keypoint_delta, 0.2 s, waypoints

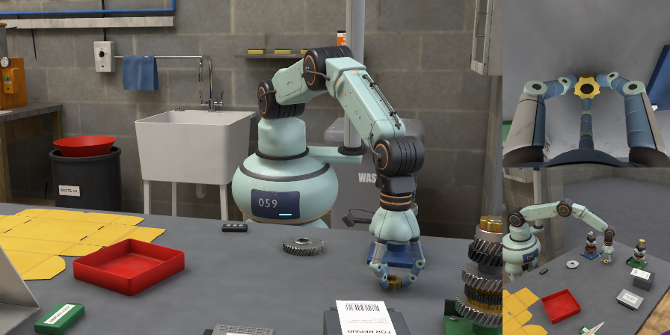R 277 469 1073, 0 100 0, 75 0 66, 33, tips 0 -24 145, 23 12 146, -21 12 145. Base. Camera 487, 0 22 98, 100 1 0

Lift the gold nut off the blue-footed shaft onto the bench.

R500502500512500510489500490t501531482i460476467m538479471 B500500500
